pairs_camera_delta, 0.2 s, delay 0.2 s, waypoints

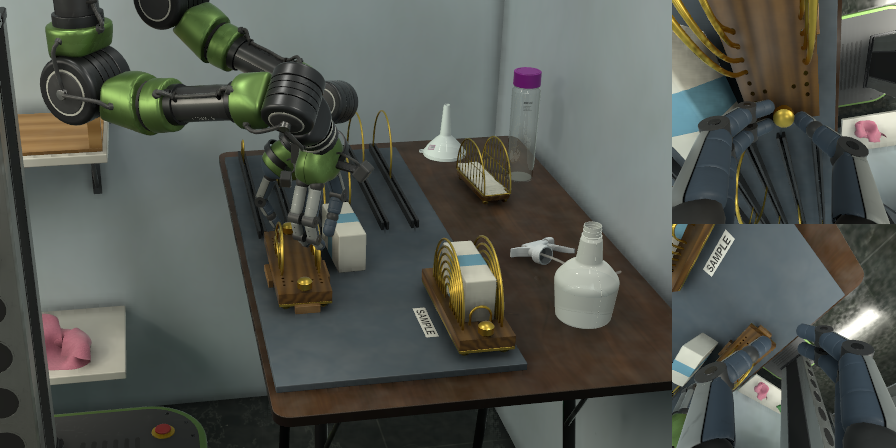R -22 13 1617, -1 91 42, -50 36 -78, 28, tips 0 -23 145, 12 22 146, -12 22 146. L -82 -2 1937, -1 90 43, -99 -6 9, 21, tips 0 20 146, 12 -19 146, -12 -18 147. Base. Camera 888, 1 -90 -43

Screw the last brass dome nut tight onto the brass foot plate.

R: position x=+0 y=+0 z=+1 rotation rx=-0.1 ry=-0.3 rz=-0.2 thumb thumb_x=+0 thumb_y=-1 thumb_z=+0 index index_x=+0 index_y=+0 index_z=+0 middle middle_x=+0 middle_y=+1 middle_z=+0 | L: position x=+0 y=+2 z=+1 rotation rx=+0.0 ry=+0.1 rz=+0.0 grip=-5 thumb thumb_x=+0 thumb_y=-2 thumb_z=+0 index index_x=+0 index_y=+6 index_z=+0 middle middle_x=+0 middle_y=+1 middle_z=+0 | base forward=+1 left=+0 turn_left=+0.0
